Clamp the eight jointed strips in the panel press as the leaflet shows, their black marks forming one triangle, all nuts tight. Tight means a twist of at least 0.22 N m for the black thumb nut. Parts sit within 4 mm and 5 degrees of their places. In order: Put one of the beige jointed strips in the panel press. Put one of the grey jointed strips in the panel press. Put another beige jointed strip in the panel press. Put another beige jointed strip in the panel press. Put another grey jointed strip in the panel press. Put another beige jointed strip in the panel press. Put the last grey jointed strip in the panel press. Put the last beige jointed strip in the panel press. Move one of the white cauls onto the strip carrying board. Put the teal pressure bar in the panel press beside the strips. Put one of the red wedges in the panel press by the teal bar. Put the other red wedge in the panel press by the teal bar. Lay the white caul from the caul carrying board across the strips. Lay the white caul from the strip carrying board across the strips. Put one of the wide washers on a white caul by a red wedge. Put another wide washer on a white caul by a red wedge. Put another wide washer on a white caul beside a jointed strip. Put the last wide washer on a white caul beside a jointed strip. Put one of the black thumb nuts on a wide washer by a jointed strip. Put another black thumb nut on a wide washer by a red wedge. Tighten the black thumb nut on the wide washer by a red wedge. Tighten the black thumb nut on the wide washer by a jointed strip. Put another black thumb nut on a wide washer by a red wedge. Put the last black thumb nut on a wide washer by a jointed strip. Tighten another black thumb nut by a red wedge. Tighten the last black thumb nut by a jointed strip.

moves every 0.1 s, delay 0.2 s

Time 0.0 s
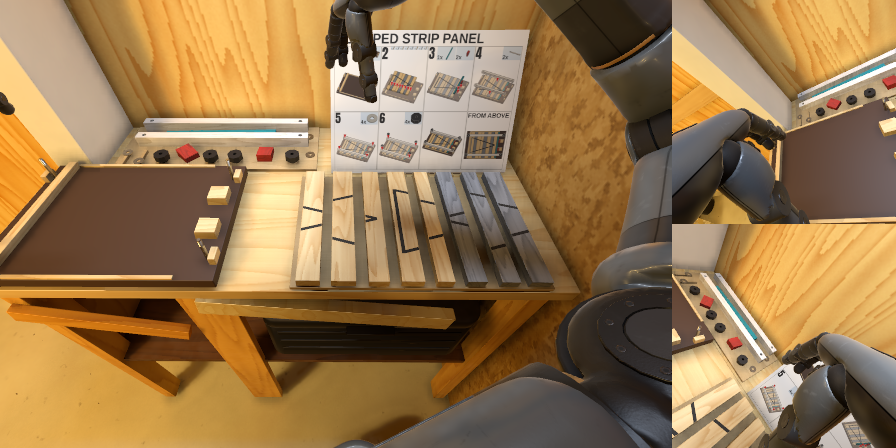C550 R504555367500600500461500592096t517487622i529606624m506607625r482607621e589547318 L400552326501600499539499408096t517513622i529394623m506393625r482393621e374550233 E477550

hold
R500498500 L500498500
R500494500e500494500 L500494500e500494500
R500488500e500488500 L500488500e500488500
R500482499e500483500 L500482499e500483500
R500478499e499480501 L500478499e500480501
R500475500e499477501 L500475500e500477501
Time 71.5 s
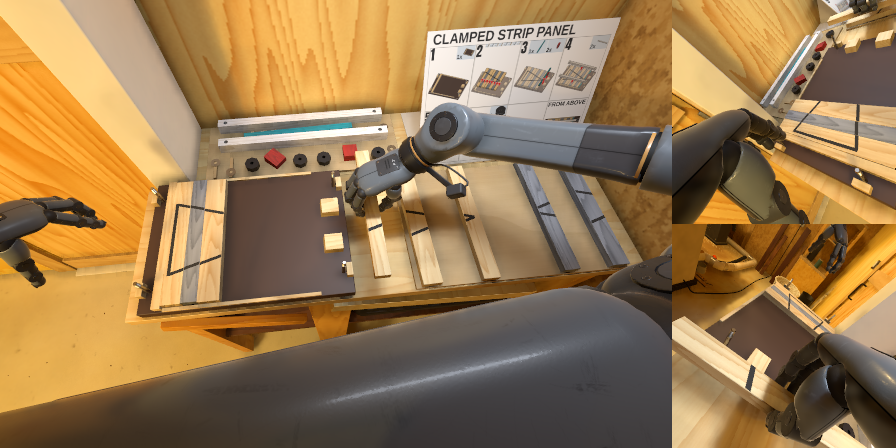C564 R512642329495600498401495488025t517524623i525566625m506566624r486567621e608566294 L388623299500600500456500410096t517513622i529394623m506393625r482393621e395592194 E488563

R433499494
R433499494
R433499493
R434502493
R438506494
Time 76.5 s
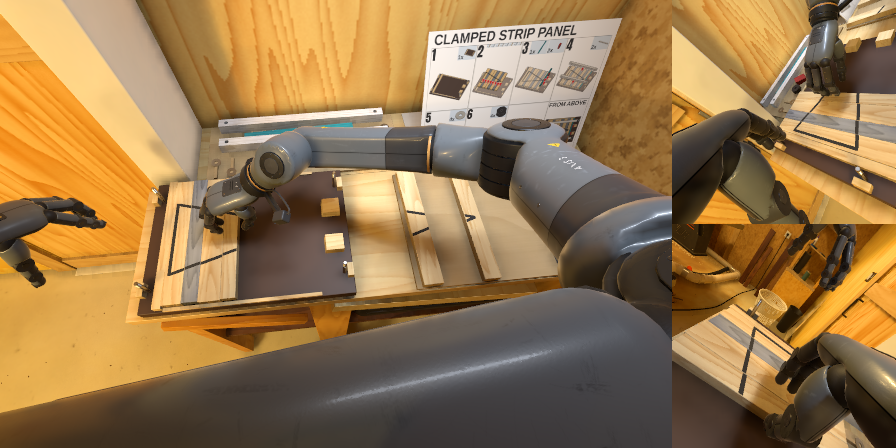C564 R448648323488599496401488491035t517521624i526573625m506572624r485572621e560584315 L389623299500600500456500410096t517513622i529394623m506393625r482393621e396592194 E488563

R568501505496510499500
R567501506497511500500
R565502507497511500500
R565502506497512500500
R566502506497515500500
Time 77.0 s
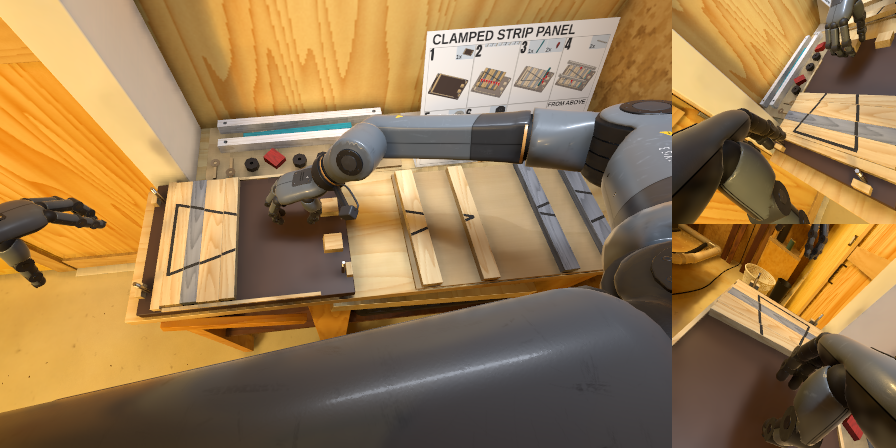C564 R478647326493600494401493509046t517516624i526578625m506578624r485578621e586574311 L388623299500600500456500410096t517513622i529394623m506393625r482393621e394592194 E488563

R567502506498518500500
R568502506499523500500
R567503506499527501500
R566503506499528501500
R562502505499527500500
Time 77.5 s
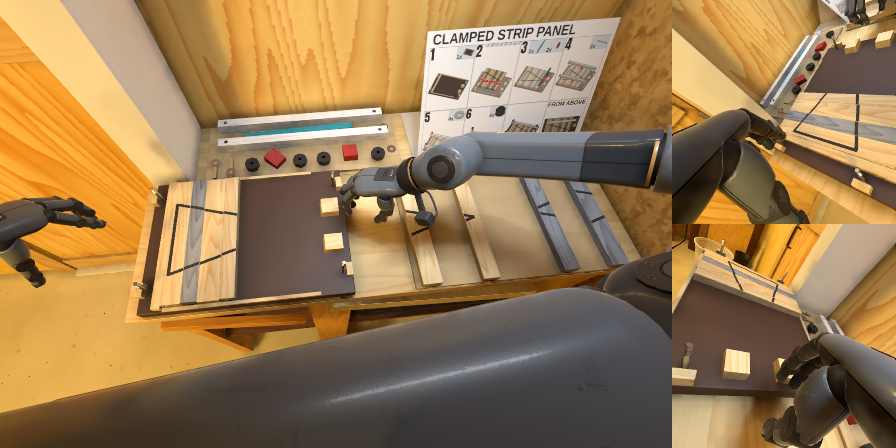C564 R517648330490599494411494545046t517516624i526578625m506578624r485578621e611561292 L388623299500600500456500410096t517513622i529394623m506393625r482393621e395592194 E488563

R543501504500520500500
R522501503500510500500
R513501503500505500500
R511501502500505500500e500491499 Le500500499
R510500501500505500500e498489502
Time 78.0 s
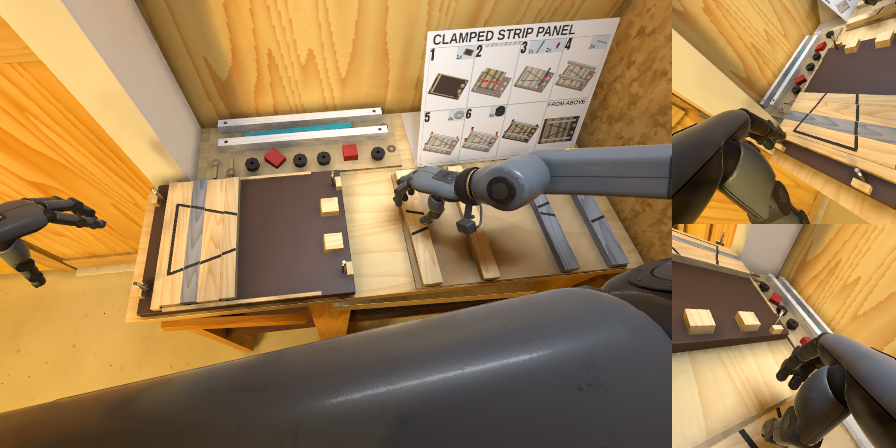C564 R540648332487599497432493573046t517516624i526578625m506578624r485578621e619547280 L388623299500600500456500410096t517513622i529394623m506393625r482393621e395592194 E488563

R509500501500504500500e496486507 Le499498500
R511501501499505500500e494483510 Le498499500
R512500502500505499500e495486505
R512500502500505499500e499491499
R512500500500505500500e501495496
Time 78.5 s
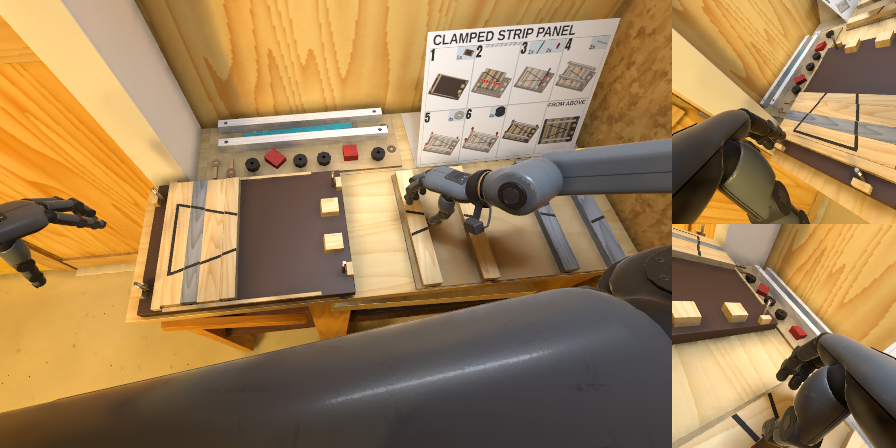C564 R545649333486599498440493579046t517516624i526578625m506578624r485578621e618541282 L388623299500600500456500410096t517513622i529394623m506393625r482393621e395591194 E488563

R512500500500506500500
R517500501500508500500
R536501504500516500500
R556501506500525500500
R565502506500530500500
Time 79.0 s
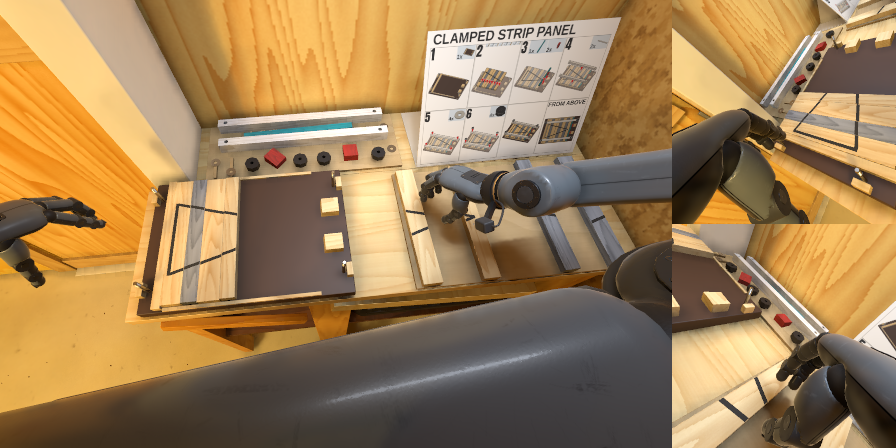C564 R552649334486599499448494585046t517516624i526578625m506578624r485578621e618537280 L388623299500600500456500410096t517513622i529394623m506393625r482393621e394591194 E488563

R566501507500532500500
R564501507501534501500
R563501507501537500500
R560500507501538500500
R557500506501538500500
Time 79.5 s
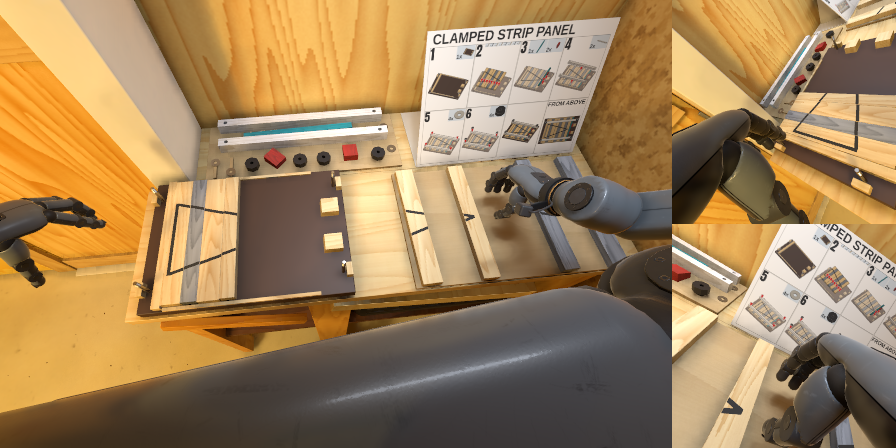C564 R588649338487599507508494599046t517516624i526578625m506578624r485578621e620531271 L388623299500600500456500410096t517513622i529394623m506393625r482393621e394591194 E488563

R555501505501538500500
R554502505501538500500
R553502506501538500500
R553501506500539500500
R552500507500538500500
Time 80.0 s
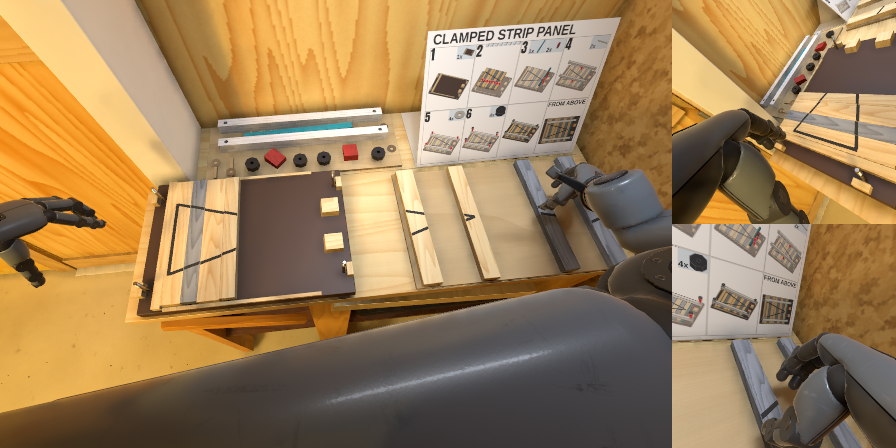C564 R620650341494599515572494569046t517516624i526578625m506578624r485578621e620530269 L388623299500600500456500410096t517513622i529394623m506393625r482393621e395591194 E488563

R548502506501535499500
R537507505501528499500
R523511504500519500500e496512518
R510507503500509500500
R502501503
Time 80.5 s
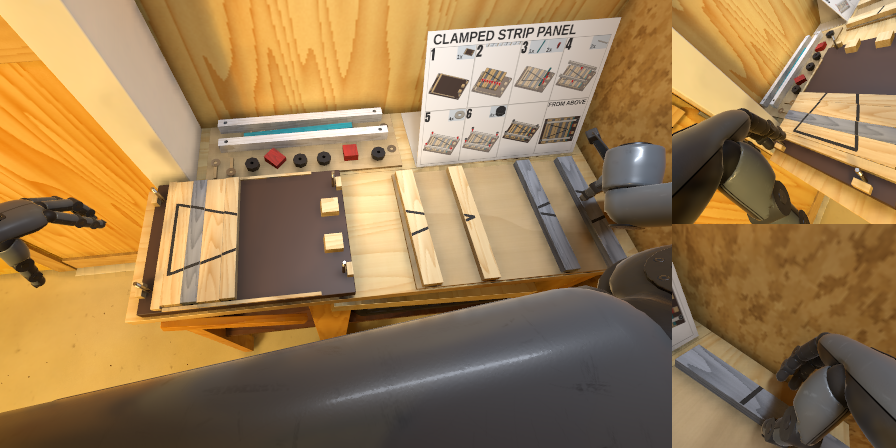C564 R646652343504599515599494515046t517516624i526578625m506578624r485578621e620536275 L388623299500600500456500410096t517513622i529394623m506393625r482393621e395591194 E488563

hold
hold
R497510498
R495519497499500501500
R497523498
